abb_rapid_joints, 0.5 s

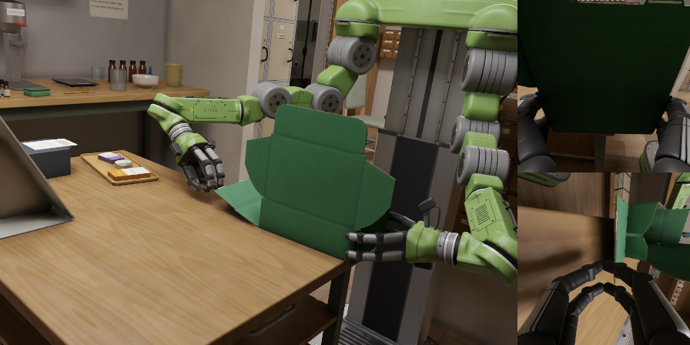R joints 25 30 48 13 105 -139 -54, 601 -233 905, 4 81 -59, -4 59 81, 0, tips 19 -7 147, 18 5 147, -18 6 146, -18 -6 146. L joints 25 4 60 16 131 -139 40, 533 153 901, 8 -98 -15, -100 -8 0, 126, tips 17 81 140, 18 -82 139, -18 -81 141, -18 81 141. Torso joints 648. Base. Camera 1355 527 1277, -74 -61 -30, -65 75 9
T_ROB_R: MoveAbsJ [25.1,30.2,47.5,12.7,104.7,-138.5,-54.3], vmax, fine, tool0;
T_ROB_R: g_MoveTo 0.0;
T_ROB_R: Set_thumb [18.7,-7.0,146.6];
T_ROB_R: Set_index [18.4,5.4,146.9];
T_ROB_R: Set_middle [-18.4,6.0,146.4];
T_ROB_R: Set_ring [-18.4,-6.5,146.3];
T_ROB_L: MoveAbsJ [25.3,4.4,59.9,16.4,130.8,-139.2,40.3], vmax, fine, tool0;
T_ROB_L: g_MoveTo 126.1;
T_ROB_L: Set_thumb [16.8,80.8,139.9];
T_ROB_L: Set_index [18.4,-82.3,138.7];
T_ROB_L: Set_middle [-18.4,-81.4,140.6];
T_ROB_L: Set_ring [-18.4,80.8,141.0];
Set_torso [648.2];
Set_base [0.0,0.0,0.0];

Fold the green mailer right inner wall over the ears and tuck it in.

T_ROB_R: MoveAbsJ [25.3,29.4,48.8,12.5,105.2,-139.1,-53.7], vmax, fine, tool0;
T_ROB_R: Set_thumb [18.7,-3.9,144.5];
T_ROB_R: Set_index [18.4,1.2,144.8];
T_ROB_R: Set_middle [-18.4,1.9,144.4];
T_ROB_R: Set_ring [-18.4,-1.2,143.9];
T_ROB_L: MoveAbsJ [25.5,3.7,60.7,16.5,131.1,-139.6,40.7], vmax, fine, tool0;
T_ROB_L: Set_thumb [16.6,73.0,143.1];
T_ROB_L: Set_index [19.4,-70.4,143.6];
T_ROB_L: Set_middle [-17.4,-34.4,149.6];
T_ROB_L: Set_ring [-17.4,33.8,150.0];
Set_base [-0.1,0.0,0.0];
